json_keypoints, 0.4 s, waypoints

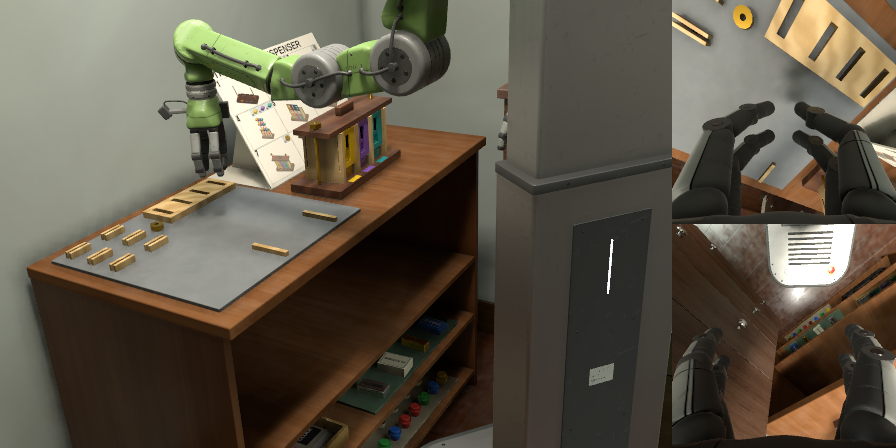R 261 -143 126, 0 0 -100, 0 100 0, 126, tips 18 -74 147, 18 74 147, -18 74 147, -18 -74 147. L 469 490 116, 0 -1 -100, 94 -35 0, 20, tips 18 18 147, 18 -18 147, -18 -18 147, -18 18 147. Base. Camera -1103 723 672, 87 -27 -41, -32 -94 -7
{"right": {"points": [260.6, -142.8, 246.3, 260.5, -215.9, 126.3, 260.9, -69.8, 126.2], "thumb": [18.4, -73.8, 146.7], "index": [18.4, 73.7, 146.7], "middle": [-18.4, 73.7, 146.7], "ring": [-18.4, -73.7, 146.7]}, "left": {"points": [468.8, 490.5, 236.1, 487.6, 482.5, 116.2, 449.7, 496.7, 116.1], "thumb": [18.5, 18.3, 146.9], "index": [18.4, -18.1, 146.7], "middle": [-18.4, -18.2, 146.5], "ring": [-18.4, 18.3, 146.6]}, "base": [0.0, 0.0, 0.000]}

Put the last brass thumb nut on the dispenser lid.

{"right": {"points": [260.8, -142.7, 246.2, 260.6, -215.9, 126.2, 261.0, -69.8, 126.1]}, "left": {"points": [460.2, 562.2, 194.3, 480.0, 564.4, 74.3, 439.9, 559.4, 74.4], "index": [18.4, -18.2, 146.7], "middle": [-18.4, -18.3, 146.5], "ring": [-18.4, 18.4, 146.5]}, "base": [0.2, -0.1, 0.000]}
